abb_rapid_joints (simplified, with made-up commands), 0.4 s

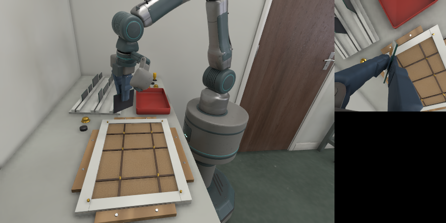R joints -26 15 106 -10 58 -12, 491 182 124, 8 -12 -99, -67 73 -15, 4. Torso joints 44. Base. Camera 440 808 405, -17 -86 -48, -99 15 8
MoveAbsJ [-25.7,15.2,105.9,-9.9,57.7,-11.8], v10, fine, tool0;
g_MoveTo 3.8;
Set_torso [44.2];
Set_base [0.0,0.0,0.0];

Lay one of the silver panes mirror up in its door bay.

MoveAbsJ [-39.2,21.4,98.5,-12.7,68.2,39.0], v300, fine, tool0;
g_MoveTo 0.4;
Set_base [0.1,0.0,0.0];
